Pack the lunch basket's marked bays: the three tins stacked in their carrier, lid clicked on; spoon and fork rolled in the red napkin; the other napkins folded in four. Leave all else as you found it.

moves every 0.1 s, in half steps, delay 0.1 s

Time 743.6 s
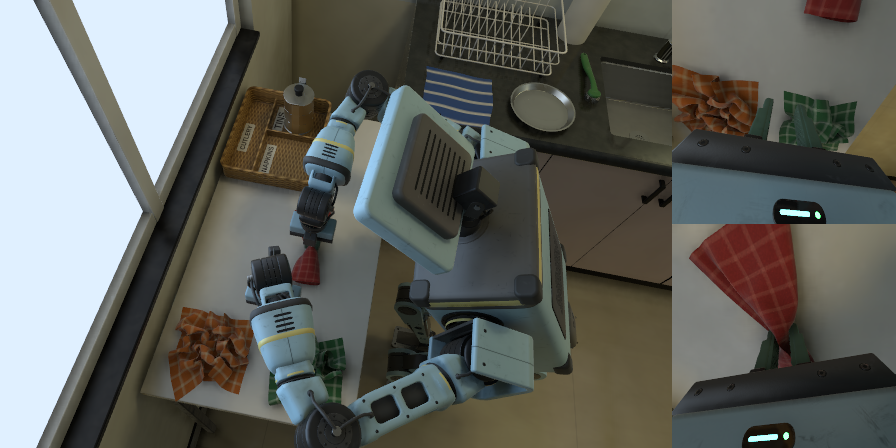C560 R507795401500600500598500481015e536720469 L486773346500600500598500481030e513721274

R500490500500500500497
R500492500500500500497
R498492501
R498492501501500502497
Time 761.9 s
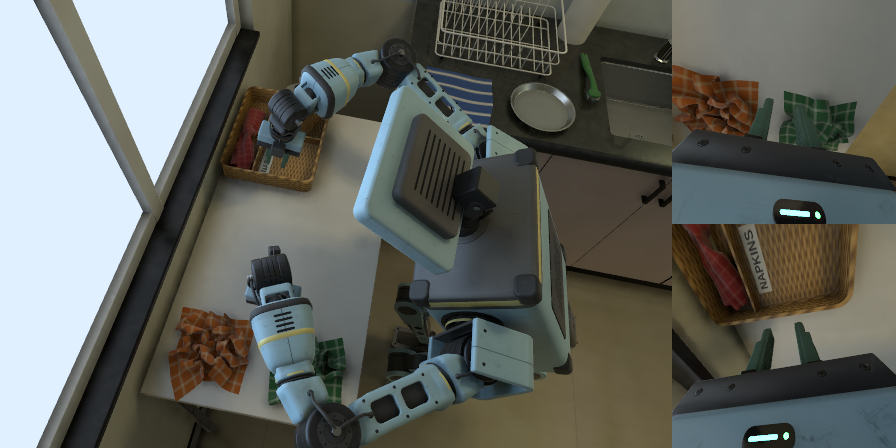C560 R483767445487599503597514482030e552712488 L486773346500600500598500481030e513721274

R542508429495500485500
R540506432498500486500
R532504447498500488500
R523504464498502492500
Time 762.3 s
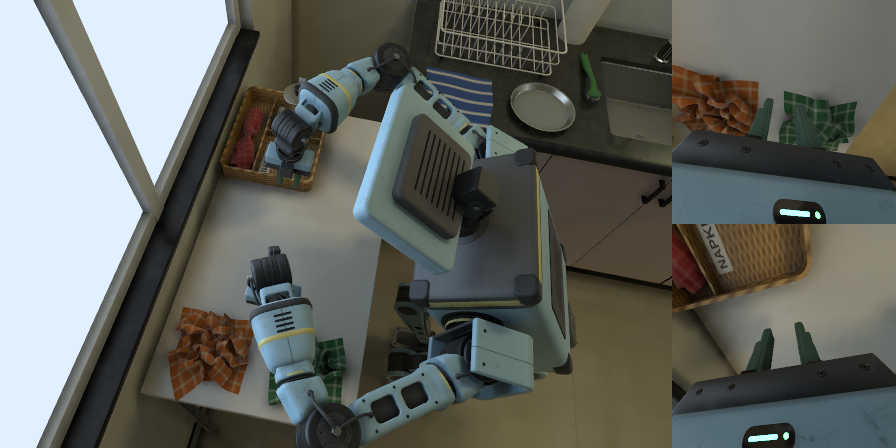C560 R491768430497600501598503481030e548712482 L486773346500600500598500481030e513722274

R511502482
R505500494499500498500
hold
hold
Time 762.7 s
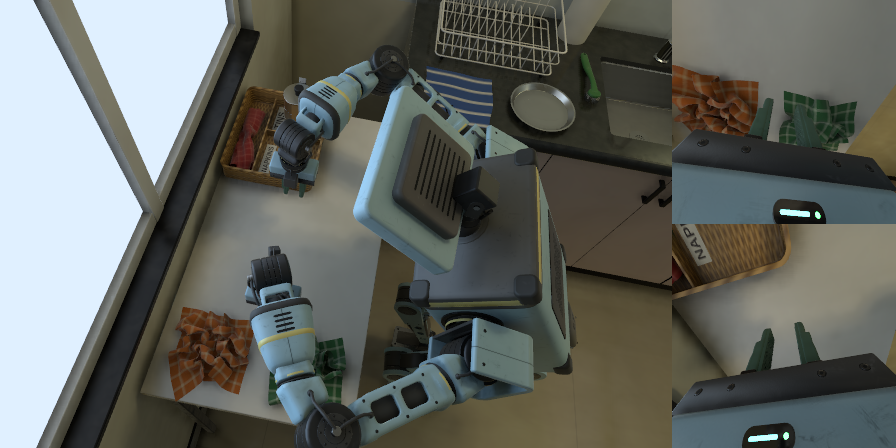C560 R494769426500600500598500481030e547712482 L486773346500600500598500481030e513722274

hold
B500502500
B500506500
B500513500
R499500496 B500520500
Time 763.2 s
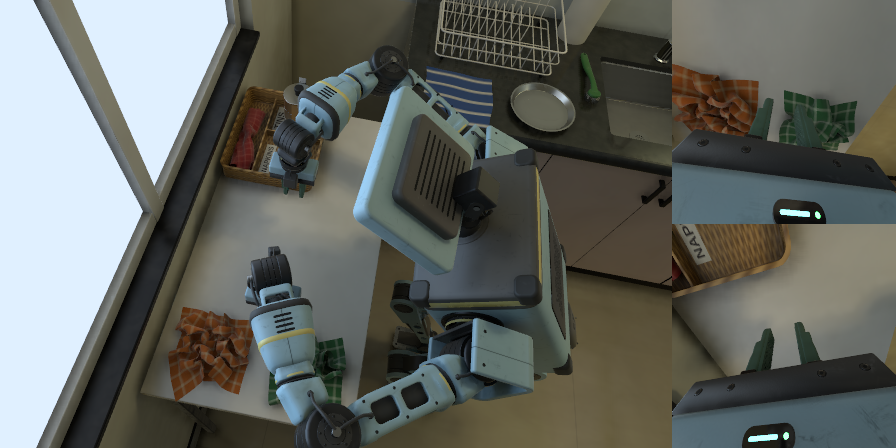C560 R493769425500600500598500481030e546712479 L485773345500600500598500481030e513722272

B500526500
B500530500
B500533499
B500534499
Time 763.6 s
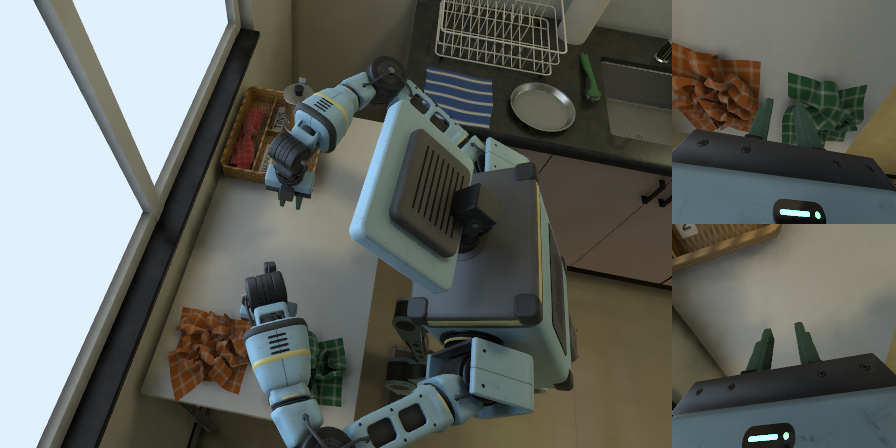C560 R491769414500600500598500481030e544712467 L483773333500600500598500481030e510721259

B500533500
B500531500
B500528500
B500523499
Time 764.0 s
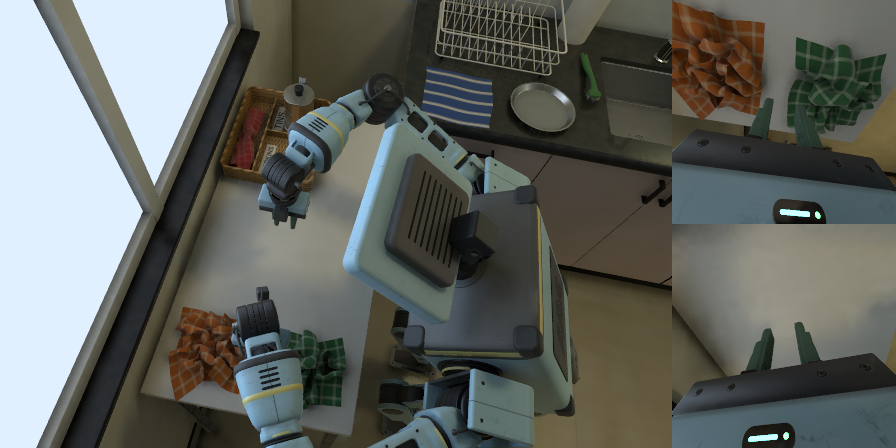C560 R488769400500600500598500480030e542712453 L480773320500600500598500480030e508722246

B500517500
B500510500
hold
hold
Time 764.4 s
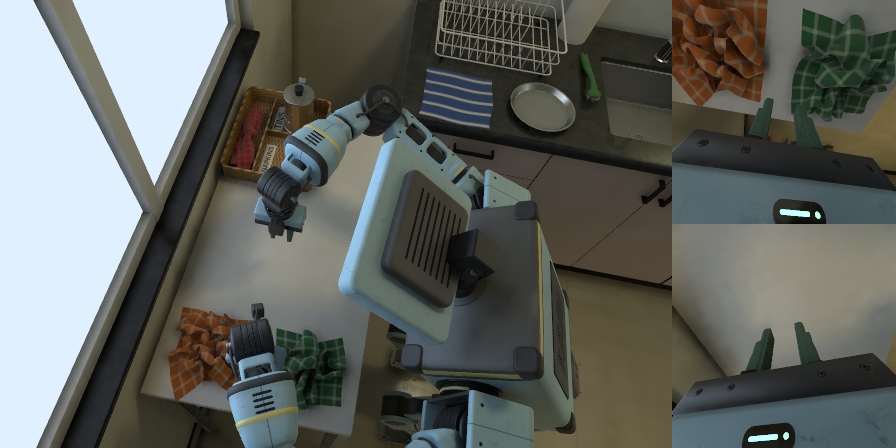C560 R487769393500600500598500480030e541712448 L479774313500600500598500480030e507722241

B500500500
hold
hold
hold
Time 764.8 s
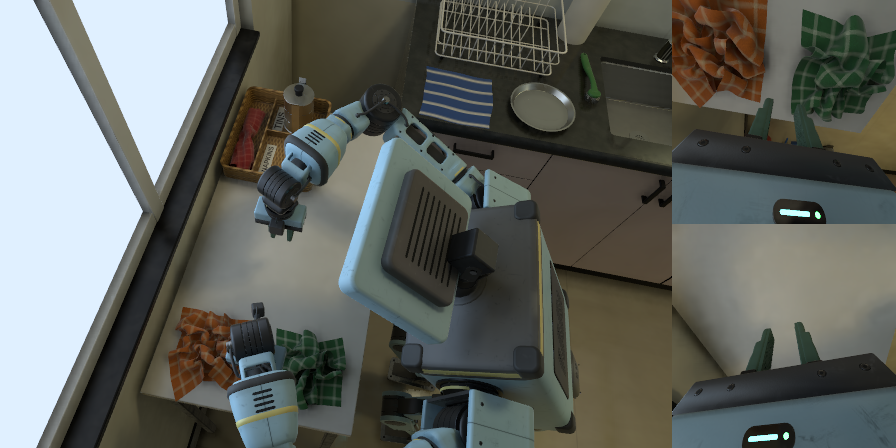C560 R487769394500600500598500480030e541712449 L479773313500600500598500480030e507722241

hold
R501500498 L501500498
R510504484500498500500 L505500488
R519506467500494500500 L508498479
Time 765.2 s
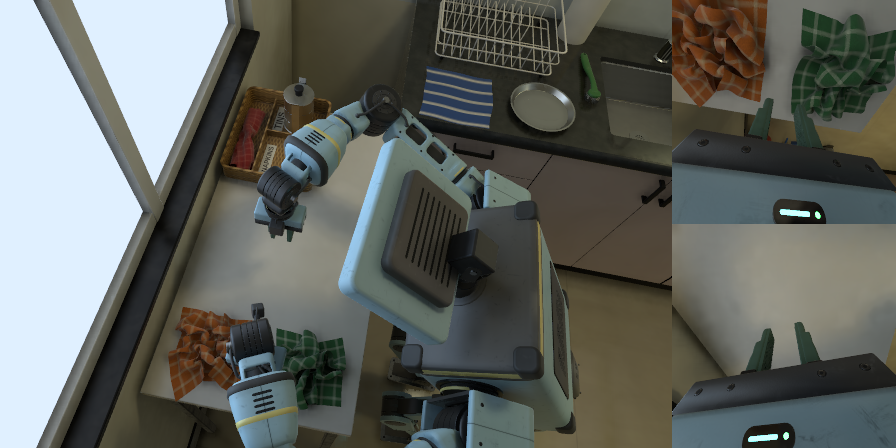C560 R488769393500600500598500480030e541712448 L479774313500600500598500480030e507722240

R527510450500492500500 L514498469
R535514437500490500500 L517498459500500500497
R539514434500488500500 L520498454
R540514432500488500497 L520498456
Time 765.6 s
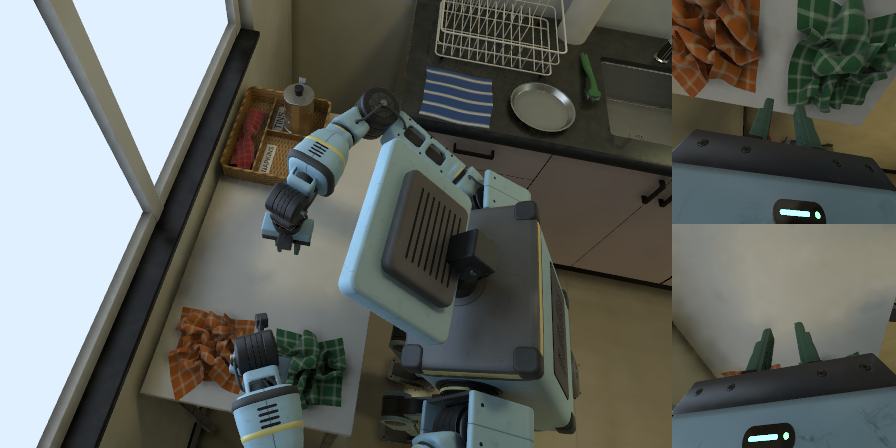C560 R494771382500600500599500487030e538711444 L482773306500600500598500480027e511723233

R540514432500488500500 L520500456
R538514432500488500500e481490458 L520500454
R538516432500488500500 L520498454
R541516434500488500500 L519498459
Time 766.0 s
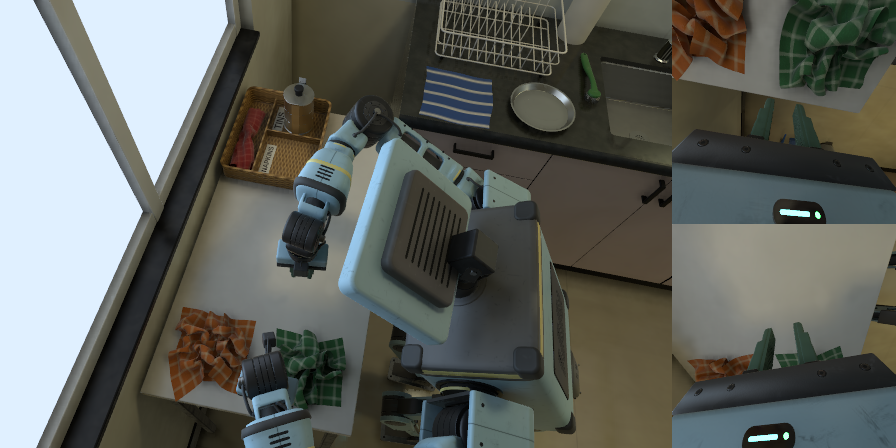C560 R502774367500600500600500496027e533710435 L487773296500600500598500480027e518724224

R541518435498488501500 L514498469
R542518437500486500500 L510498476
R542520437500484500500 L505500488
R542522437499482498500
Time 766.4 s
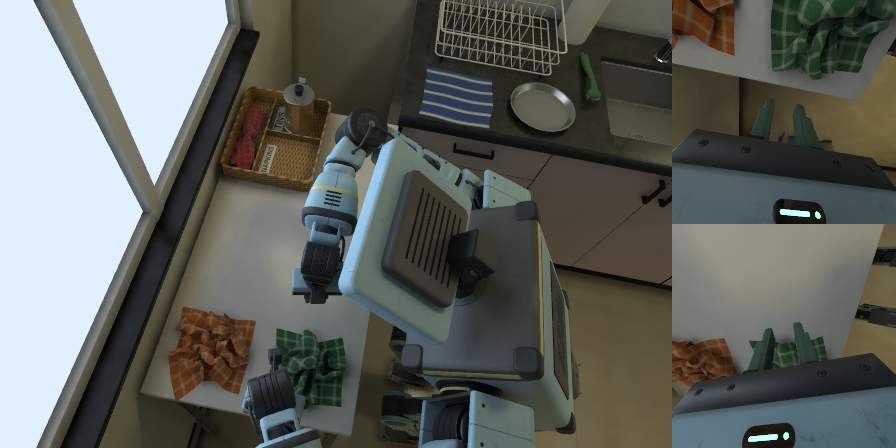C560 R511778353500600501600500506027e529710425 L490772290500600500598500480027e522726219

R542524439499482498500
R543526441500482500500e486504446 L500500500
R539536449498484501500e488510452
R530546460498488501500e487518458 Le504492499
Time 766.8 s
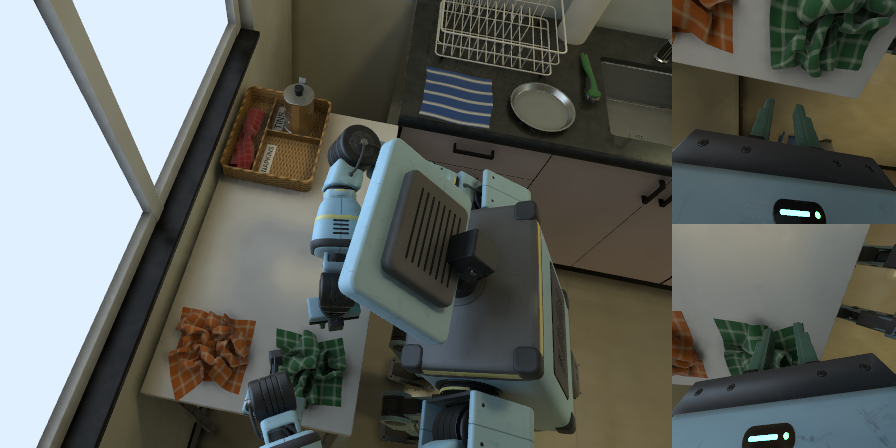C560 R521783340500600500598500520027e526712413 L490772290500600500598500480027e521726220

R518548476500492500500
R506536492
R500522500
hold
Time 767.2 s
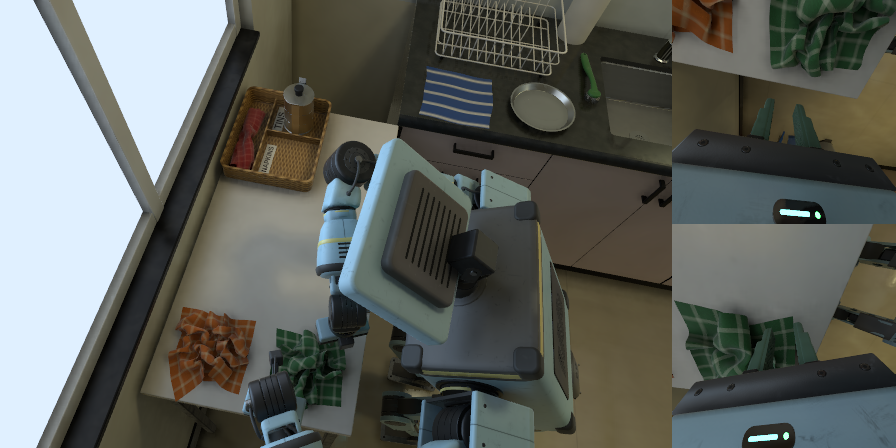C560 R524792336500600500597500524027e524716409 L490772289500600500598500480027e522725219

hold
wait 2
R500502500
R500504500
R500508500
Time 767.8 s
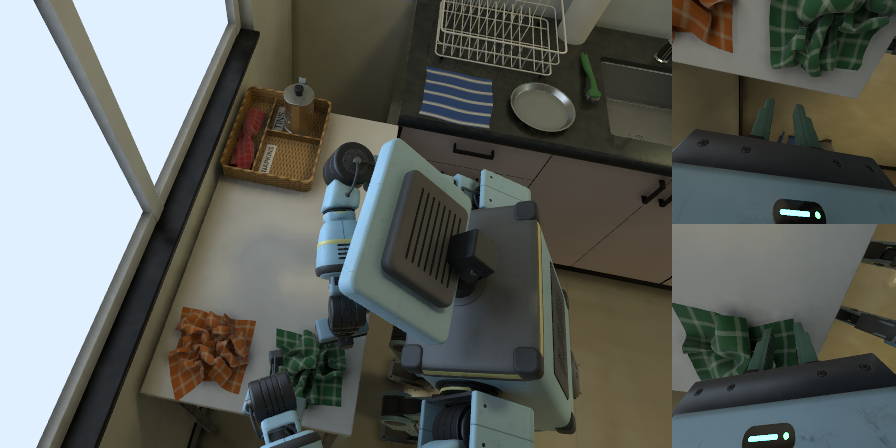C560 R524793336500600500597500524027e524716409 L490772290500600500598500480027e522725219

R499510498
R499510498
R499510498
R498510499
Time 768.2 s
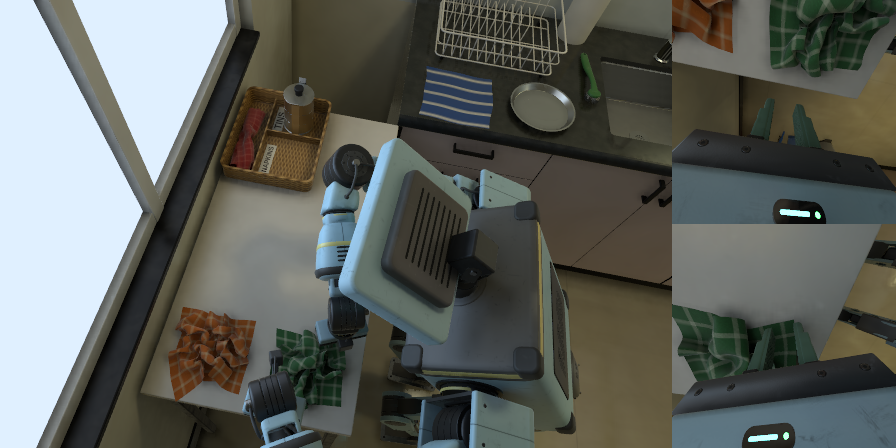C560 R524795335500600500597500524027e523717409 L490772290500600500598500480027e522725219

R498510499
R500508500
R500506500
R500508500
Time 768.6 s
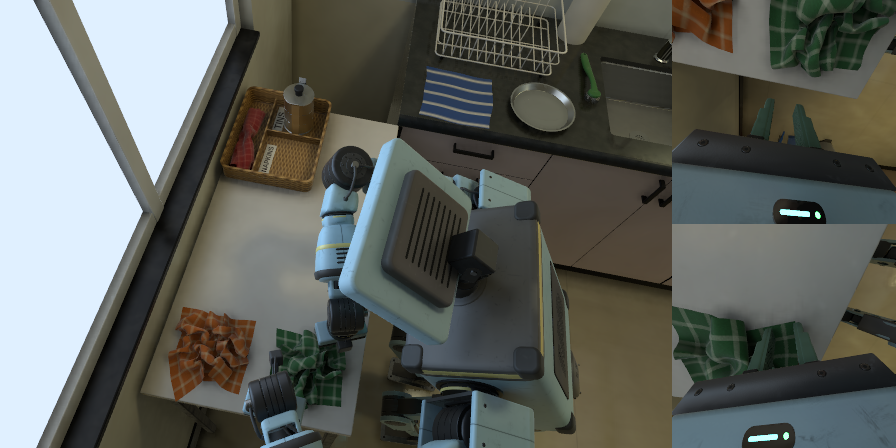C560 R523796335500600500597500524027e523718408 L490772290500600500598500480027e522725219

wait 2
R498506499500500500494
R496504499500500500490
R493504498
R493504498500500500493
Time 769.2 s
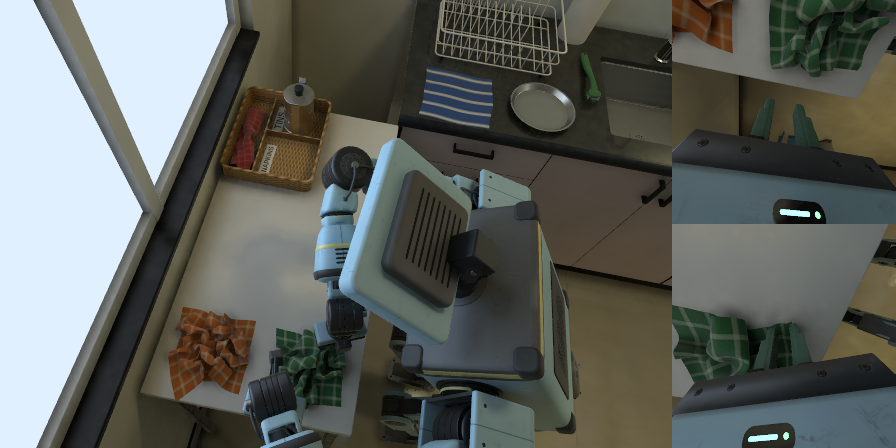C560 R523796335500600500597500524018e523718408 L490772290500600500598500480027e522725219

R494504500
R494504500500500500497
R491504498
R493504498500500500497
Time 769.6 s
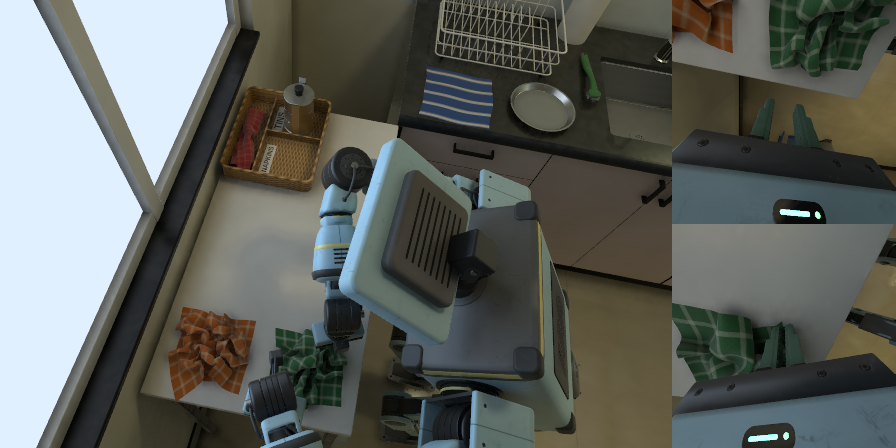C560 R521796334500600500597500524006e523719408 L490772290500600500598500480027e522725219

R496504499
R498504501500500500508
hold
R498504501500500500495
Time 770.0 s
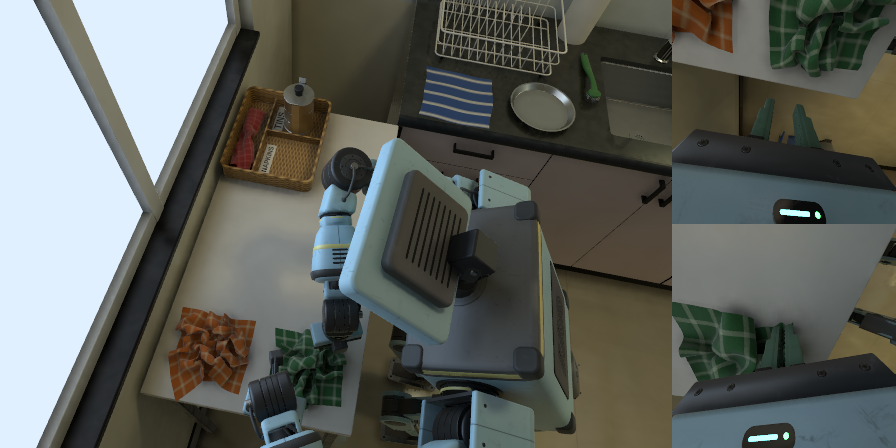C560 R521796334500600500597500524006e523719408 L490772290500600500598500480027e522725219

hold
hold
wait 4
R499500504
R500494508
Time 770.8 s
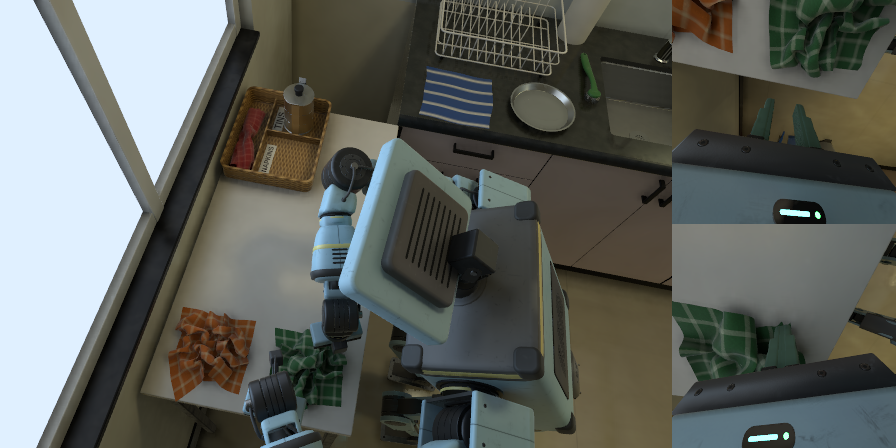C560 R521796334500600500597500524000e523719408 L490772290500600500598500480027e522725219

R502486512
R503482516500502500500
R504486520500504500500
R505490524500506500500
